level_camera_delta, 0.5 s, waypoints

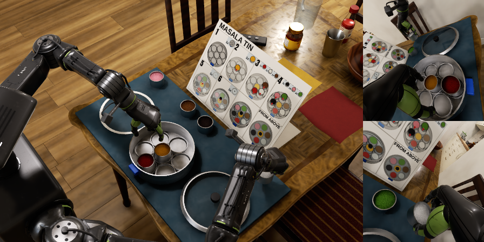R 254 1065 628, 1 100 1, 82 -1 57, 33, tips 15 13 125, 15 79 125, 6 44 66, -10 40 58, -21 40 53. L -111 1045 746, -1 100 0, -97 -1 24, 45, tips 15 -6 125, 15 -87 126, 6 -44 74, -10 -40 66, -21 -39 59. Base. Camera 1158, 0 79 61, 100 0 0

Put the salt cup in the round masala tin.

R403470512499501501485t501512499i501487498m500501497r500501498l500502497 L514497593500457499501t500500500i500500500m500500500r500500500l500500501 B500500500
